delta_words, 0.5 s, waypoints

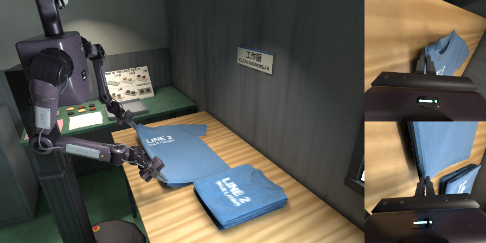R -133 774 967, 52 83 21, 77 -56 31, 3. L -368 774 1537, 52 83 21, 76 -56 31, 5. Base. Camera 842, -3 44 90, 100 6 0

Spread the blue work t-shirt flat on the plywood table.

R left 45 down 24 near 19 tipaway 1 tipright 1 close 3 L left 47 down 23 near 19 tipaway 1 tipright 1 close 1
